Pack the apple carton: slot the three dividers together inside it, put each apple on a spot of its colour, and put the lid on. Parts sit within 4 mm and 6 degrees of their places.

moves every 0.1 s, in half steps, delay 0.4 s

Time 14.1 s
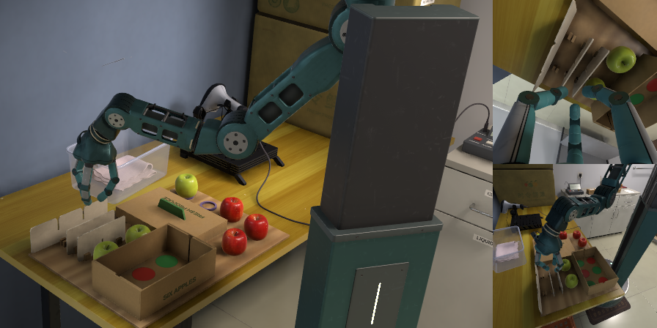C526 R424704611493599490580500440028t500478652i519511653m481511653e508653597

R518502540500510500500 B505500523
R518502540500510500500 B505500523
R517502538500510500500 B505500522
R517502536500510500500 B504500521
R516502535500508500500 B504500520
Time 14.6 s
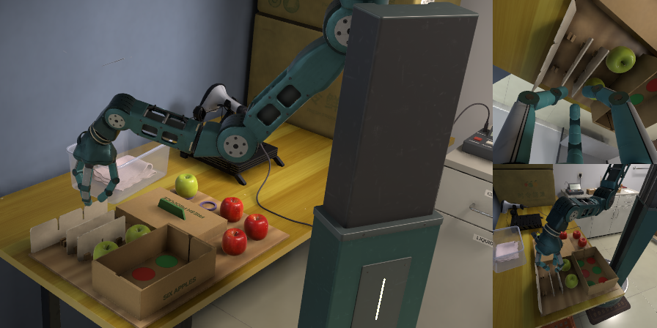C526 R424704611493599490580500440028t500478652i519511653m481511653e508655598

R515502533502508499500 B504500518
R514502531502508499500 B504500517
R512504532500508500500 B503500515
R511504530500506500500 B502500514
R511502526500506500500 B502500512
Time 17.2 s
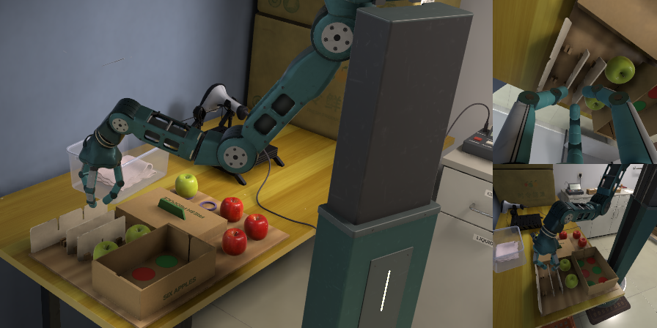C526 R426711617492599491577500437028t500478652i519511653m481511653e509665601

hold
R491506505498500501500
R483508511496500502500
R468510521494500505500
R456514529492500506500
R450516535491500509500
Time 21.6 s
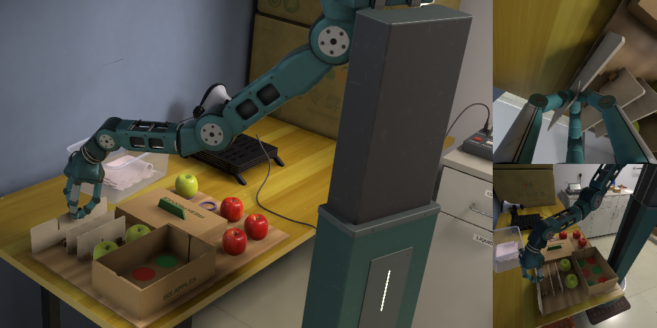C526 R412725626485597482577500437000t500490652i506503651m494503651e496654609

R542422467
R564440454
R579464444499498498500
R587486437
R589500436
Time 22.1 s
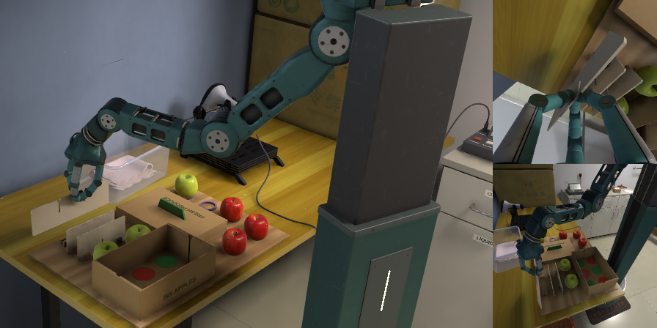C526 R415708624484597482577501436000t500490652i505503651m495503651e503660606

R590508434
R590510434
R590510434499498498500
R589510436
R591510435
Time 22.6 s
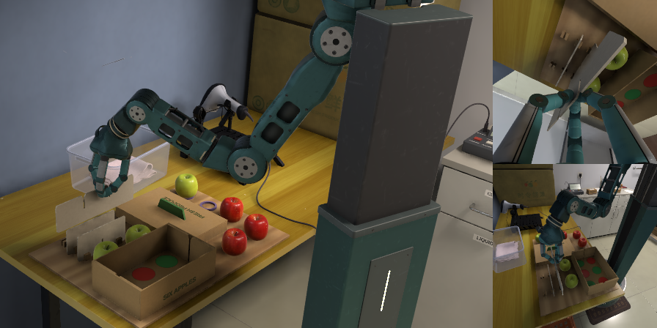C526 R435701609484597482578501437000t500490652i505503651m495503651e521671598

R585510438
R574508446
R559508458
R539506471
R521504485
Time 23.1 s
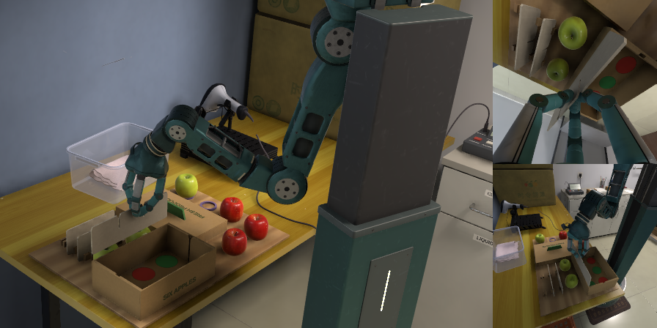C526 R456703594485597482578500438000t500490652i505503651m495503651e539676594

R508504494
hold
hold
hold
R499500498504500495500
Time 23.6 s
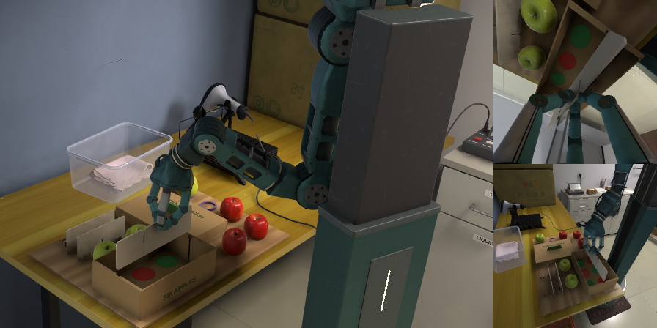C526 R470704584485597481578500438000t500490652i505503651m495503651e551678594

R495498496508500494500
R495506494506500495500
R495516496
R496518493
R496516493
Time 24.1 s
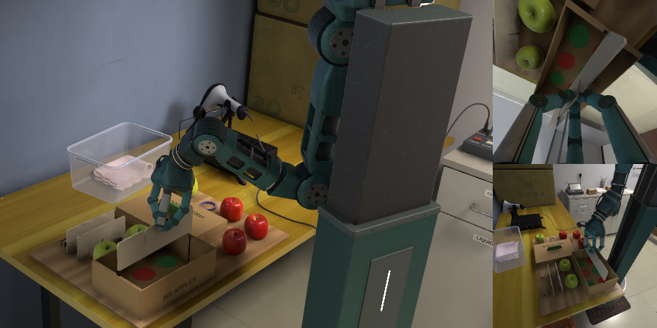C526 R470704584486597482578500438000t500490652i505503651m495503651e550678593

R497514495
R497516499498500501500
R501524502496500505500
R503530505494500505500
R505532506494500505500
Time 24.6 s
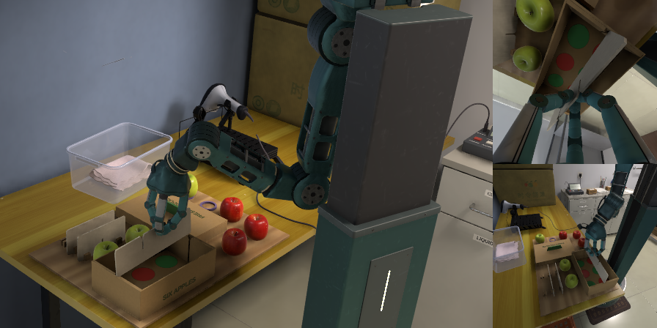C526 R469706583489598485578499438000t500490652i505503651m495503651e548678593

R505532504496500505500
R503542501
R500550500
R500550500
R500540500
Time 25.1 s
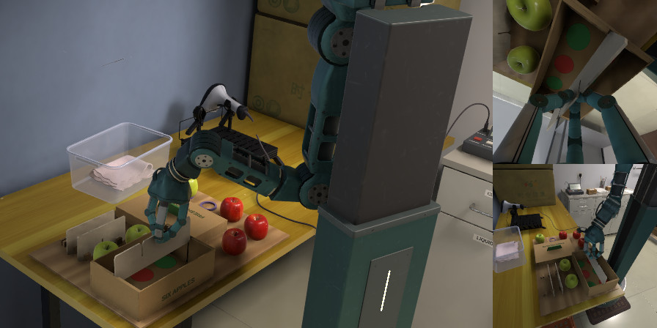C526 R469712583486597481578499438000t500490652i505503651m495503651e553678594

R500530500
R500522500
hold
hold
hold
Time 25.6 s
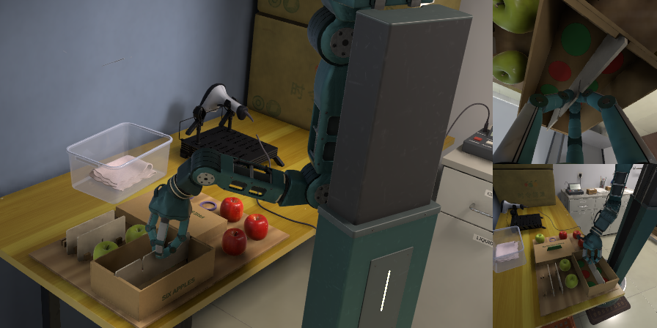C526 R469723583485597481578500438000t500490652i505503651m495503651e556678594

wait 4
R498500501t500515491i482490487m518490487
Rt500499500i499500500m501500500
R500498500i501500500m499500500
R500498500t500499500i501501500m499501500
R500492500t500499499i501501499m499501499
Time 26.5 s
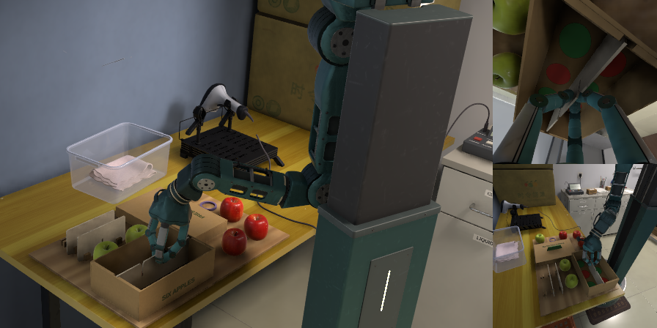C526 R469725583485597481578500438000t500490652i505503651m495503651e556678595

R500484500t500498499i502501499m498501499
R500466500t500498499
R498454501500502500500i502501500m498501500
R490454507500508500500t500494500i508505501m492505501
R480462515501514497500t500495501
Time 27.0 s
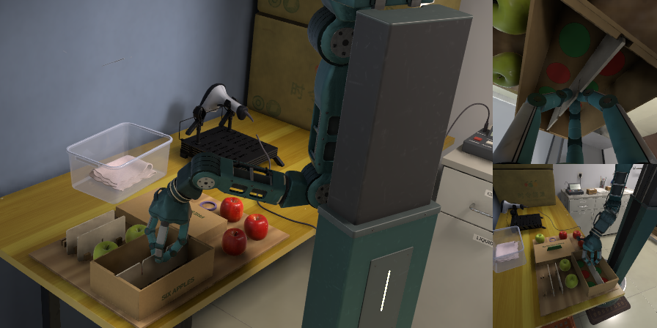C526 R469724583485597481578500438004t500486653i508504652m492504652e556678594

R468476521504524495500i507504501m493504501
R459488526506530495500
R456498527505534493500
R455502530505534493500
R456506532505534493500
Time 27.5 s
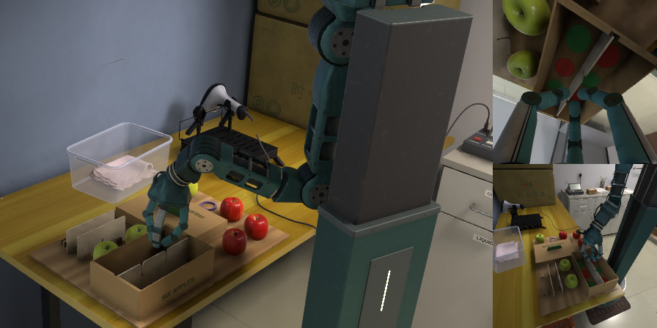C526 R467713585484597482575500434018t500481652i514508652m486508652e552678594

R456508532505532493500
R456508529505532493500
R455508530505534493500
R455508530504534494500
R455508530504534494500
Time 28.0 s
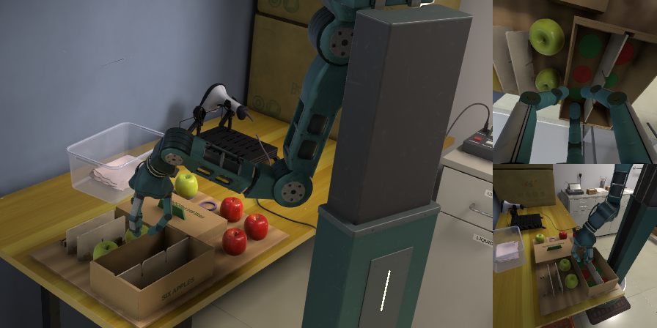C526 R456712592486599490553499415024t500480653i517510652m483510652e536676592

R455508530503532492500
R455508530503532492500
R455508530501532493500
R456508529501534493500
R456506529501532493500
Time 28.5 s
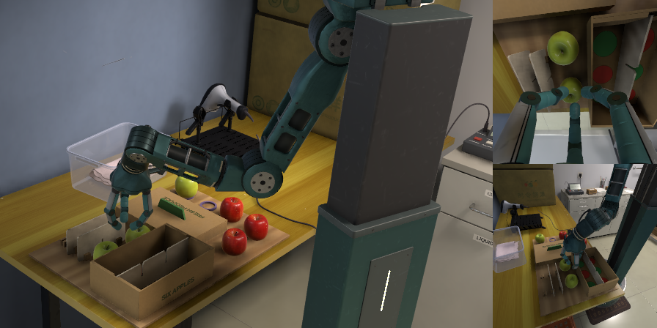C526 R445713600490600497526500403024t500480653i517510652m483510653e520671591

R460506527501528493500
R470506520500522496500
R482506514499514498500
R492504506499506498500
R498502501
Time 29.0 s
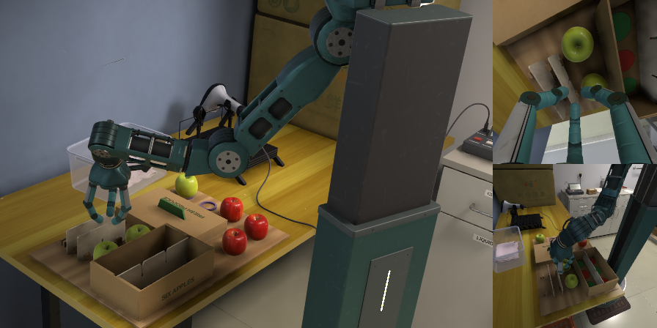C526 R434715608497600500497500400024t500480653i517510652m483510653e501660592

hold
hold
R500510500
R500520500
R502532499
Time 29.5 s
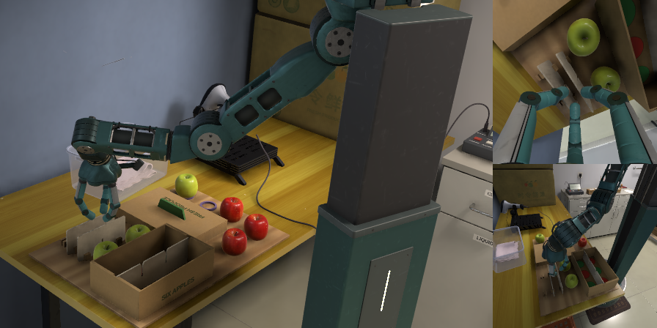C526 R430715611500600500486500401024t500480653i517510652m483510653e493653594

R501540497
R499538498
R497528499t500503500i498499500m502499500
R498516501t500506500i496498500m504497500
R500508500
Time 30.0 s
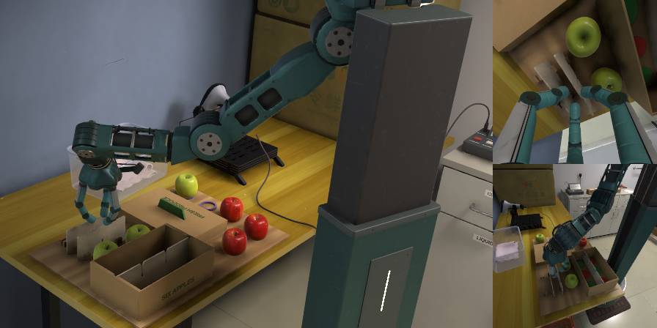C526 R430719611500600500486500401024t500480653i517510652m483510653e493653594

Rt500506500i496498500m505497500
Rt500506500i496498500m505497500
Rt500506500i496498500m505497500
Rt500506500i496497500m505497500
Rt500506500i495497500m505497500
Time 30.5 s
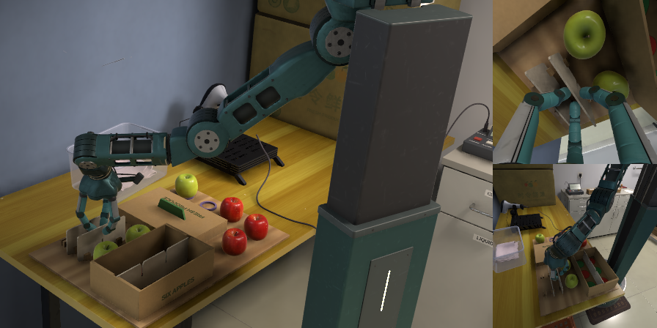C526 R430724611500600500486500401015t500485653i514508652m486508653e491651594

Rt500500499i500500499m505497499
R498502501t500507496i491495495m508495495
R498492501t500518489i478487484m520488484
R498478501t500527482i467481473m530483473
R500452500t500528480i466480470m532481469
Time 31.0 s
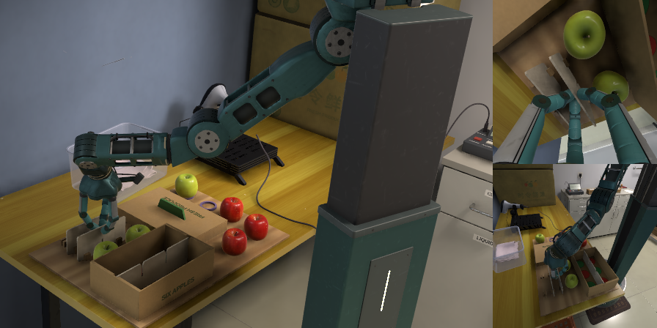C526 R430724611500600500486500401004t500492654i511506653m492505653e491652594

R504430498500498500500
R512416492500488500500
R522416486500476500500
R532436484502468499500
R536458482502462499500
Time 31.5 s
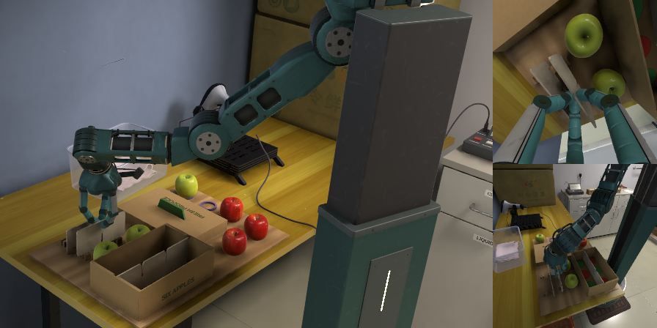C526 R430719611500600500486500401000t500494652i509505652m494503651e493653594

R536482479499460498500
R536494479499458498500
R535502480500460500500
R536506482500460500500
R536508479500460500500
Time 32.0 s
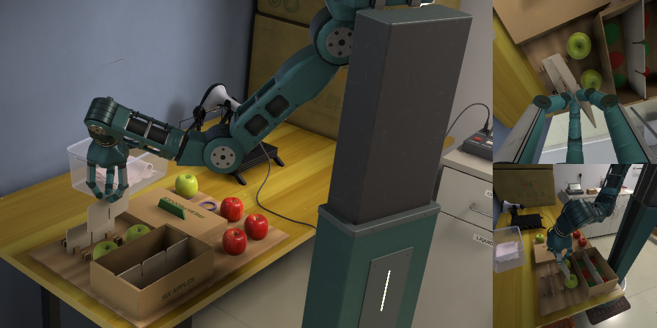C526 R435701608500600500506500400000t500494652i509505652m494503651e501660592

R536506479500460500500
R536506479500460500500
R535506480500460500500
R535506480499460498500
R535506480499460498500
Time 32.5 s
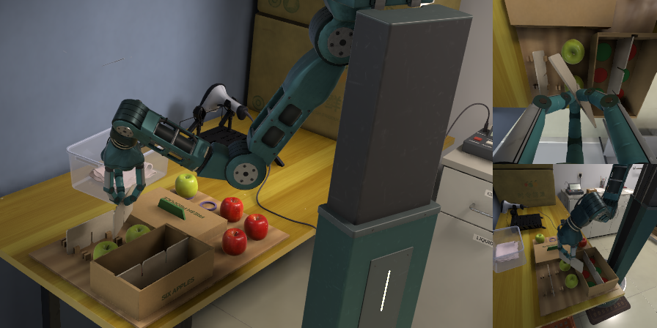C526 R446700602500600500545500411000t500494652i509505652m494503651e516669591

R536506479500460500500
R536506479498462501500
R536506479498462501500
R537506481500460500500
R536506482500460500500
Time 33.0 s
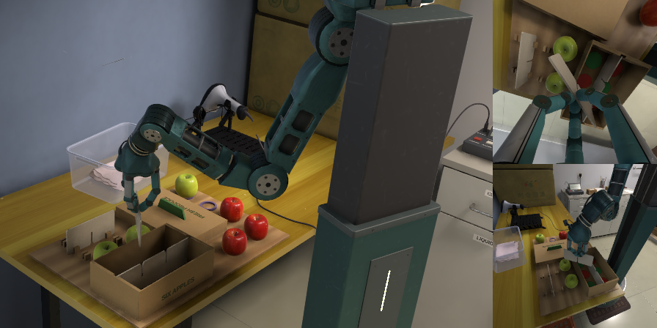C526 R455701596500600500573500432000t500494652i509505652m494503651e528674591

R535506480499460498500
R535506480499462498500
R533506481500464500500
R524504485500472500500
R518504491500482500500
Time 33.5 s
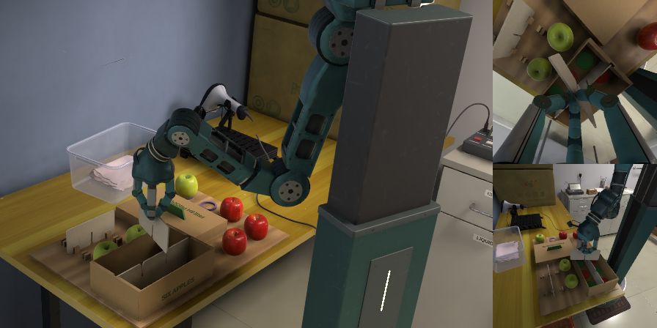C526 R463702592500600500591500458000t500494652i509505652m494503651e538676592

R509504495497492499500
hold
R498502501500500500500
hold
hold
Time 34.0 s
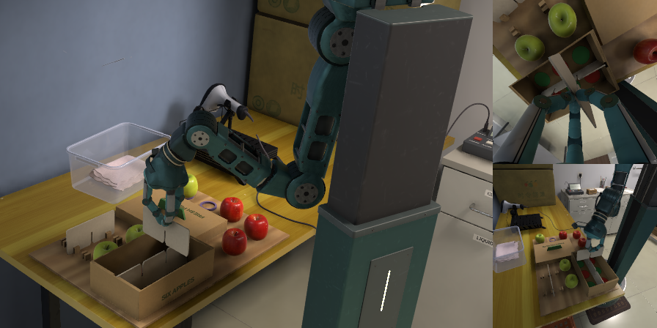C526 R471703588500600500599500485000t500494652i509505652m494503651e546677593

R498502501497498495500
R497502504494498492500
R496502505493498490500
R496504505495500489500
R497510504496500493500
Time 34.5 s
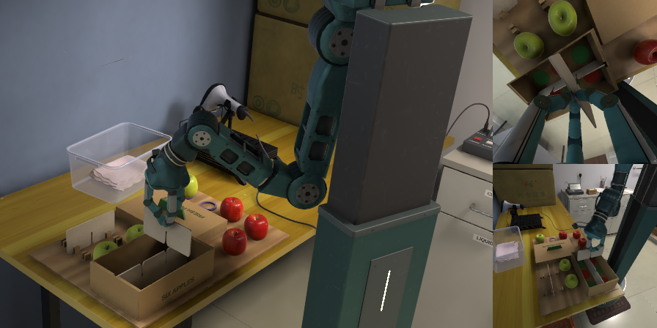C526 R471703587500600500599500486000t500494652i509505652m494503651e545677593

R497518504
R497520504
R494516505
R495514503501500502500
R497516499502500504500
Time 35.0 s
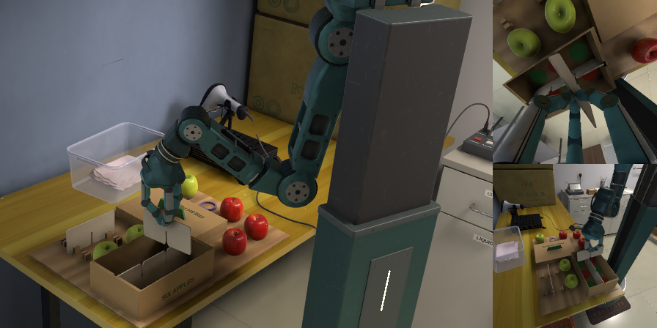C526 R470704588508600495599492487000t500494652i509505652m494503651e542677593

R504522495506500508500
R509528495508500512500
R509528495507500510500
R505526497505500506500
R501534497
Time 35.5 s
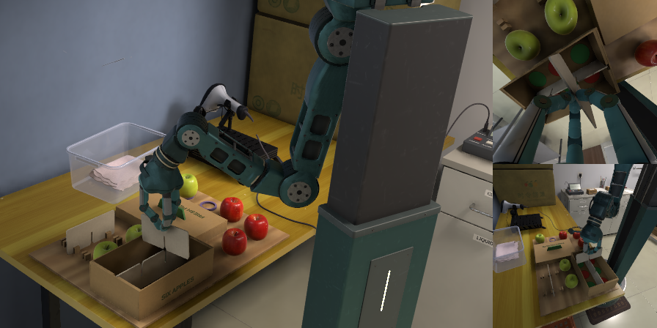C526 R469707589507600496599493487000t500494652i509505652m495503651e543677593

R499540498501500502500
R502540499501500502500
R502532499
hold
R500510500
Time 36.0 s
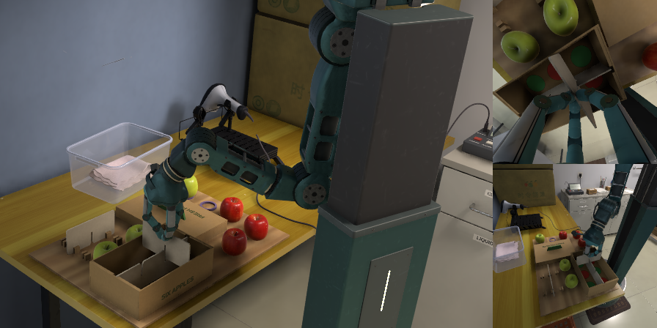C526 R470714588500600501599500487000t500494652i509505652m495503651e551678594

hold
hold
R500502500t500521486i474485479m525486479
R500500500t500507496i490494494m509495494
Rt500499500i501500500m499500500
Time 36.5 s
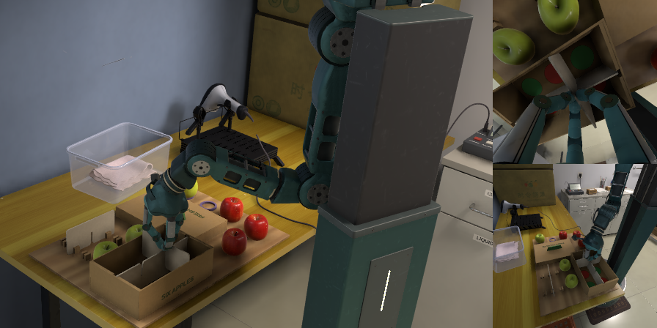C526 R471719588499600502599501487000t500494652i509505652m495503651e552678594

R498496501t500499500
R500490500t500499500i501500500m499501500
R500482500497500499500m502499500
R501478502t500505498i493496496m506497497
R499480503t500516491i479488487m519489487
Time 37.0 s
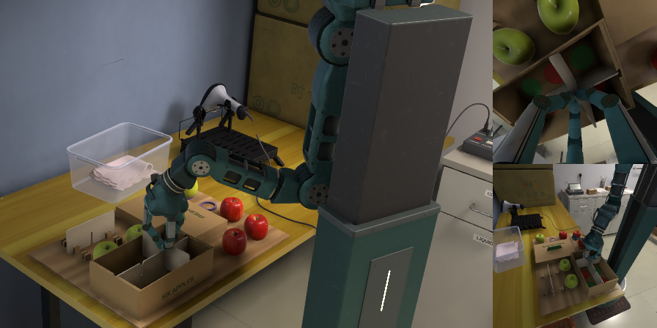C526 R471719588499600502599501487001t500493652i510506652m493504652e552678594

Rt500525483i469482474m529483474
Rt500527481i467481471m532481470
Rt500526481
R500506500
R500512500
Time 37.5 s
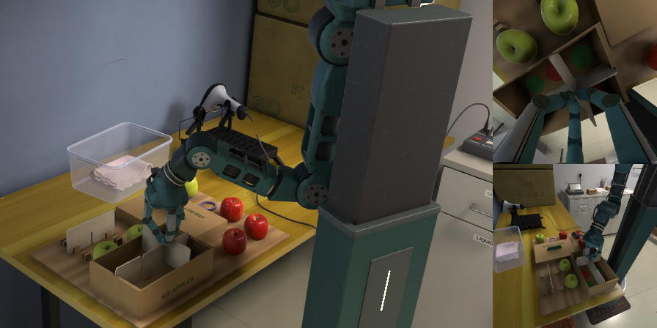C526 R471714588500600500599500487000t500493652i510506652m494504651e551678594

R500520500
R500526500
R500528500
R500524500
R500516500
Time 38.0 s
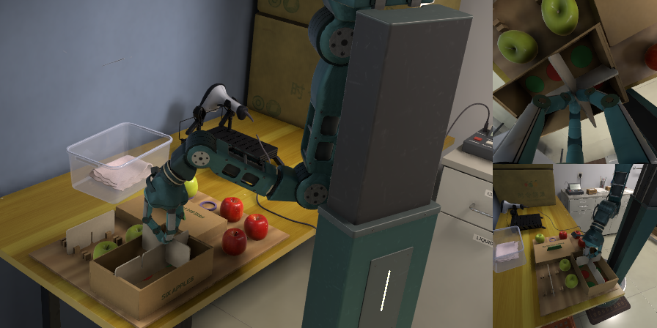C526 R471715588500600500599500487000t500494651i509505651m495503651e551678594

R500510500
hold
hold
R500504500t500514492i482490488m517490488
R500502500t500500501i499500500m501500500
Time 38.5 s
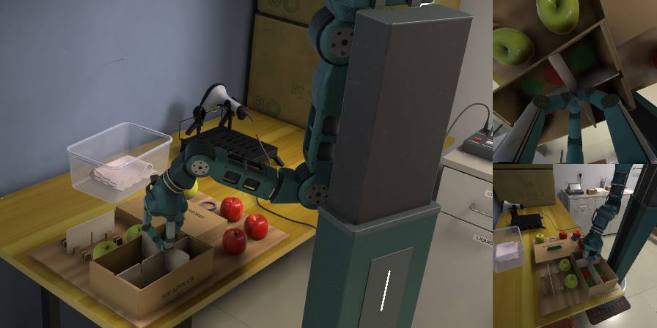C526 R470720588500600500599500487000t500494651i509505651m495503651e552678594

R500500500t500499500i501500500m499500500
R502500499t500499500i501501500m499501500
R503494501t500498499i501501499m499501499
R501486502t500498499i501501499m498501499
R500480500t500498499i501501499
R500482500t500501501i502501501m500500501
Rt500502501
